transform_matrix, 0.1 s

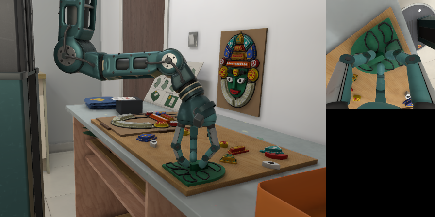R 320 -161 48, 0 0 -100, -67 74 0, 27, tips 0 -22 152, 19 11 152, -19 11 152. Base. Camera 67 -801 302, 25 95 -18, 97 -25 3
matrix: -0.740 -0.673 0.000 0.320 -0.673 0.740 -0.004 -0.161 0.003 -0.003 -1.000 0.048; gripper: 0.027; thumb: 0.000 -0.022 0.152; index: 0.019 0.011 0.152; middle: -0.019 0.011 0.152
base: 0.000 0.000 0.000

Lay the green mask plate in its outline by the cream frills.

matrix: -0.740 -0.673 0.001 0.320 -0.673 0.740 -0.004 -0.161 0.002 -0.004 -1.000 0.041; gripper: 0.018; thumb: 0.000 -0.017 0.152; index: 0.013 0.007 0.152; middle: -0.012 0.007 0.152
